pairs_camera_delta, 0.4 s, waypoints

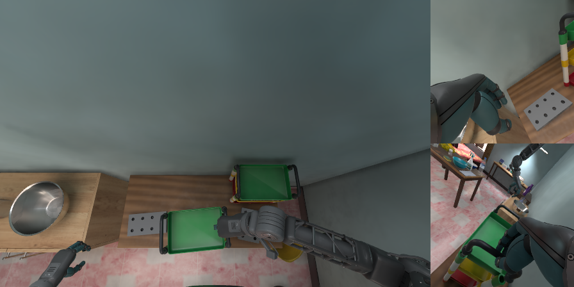R 43 310 649, -3 36 93, -99 9 -7, 9, tips 15 35 124, 23 59 125, 6 59 125, -10 42 56. L -498 428 667, 0 37 93, -1 93 -37, 30, tips 15 -24 124, 24 -70 125, 6 -69 125, -10 -41 66. Base. Head 0 69. Camera 1144, 0 -36 -93

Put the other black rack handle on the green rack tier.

R: position x=+1 y=+4 z=+5 rotation rx=-1.0 ry=+0.3 rz=-0.6 grip=-9 thumb thumb_x=+1 thumb_y=+14 thumb_z=-5 index index_x=-1 index_y=-7 index_z=-3 middle middle_x=-1 middle_y=-7 middle_z=-3 ring ring_x=+0 ring_y=+0 ring_z=+0 | L: grip=+1 thumb thumb_x=+0 thumb_y=+0 thumb_z=+0 index index_x=+0 index_y=+0 index_z=+0 middle middle_x=+0 middle_y=+0 middle_z=+0 ring ring_x=+0 ring_y=+0 ring_z=+0 | base forward=+0 left=+0 turn_left=+0.0 | head pan=-0.2 tilt=+0.0
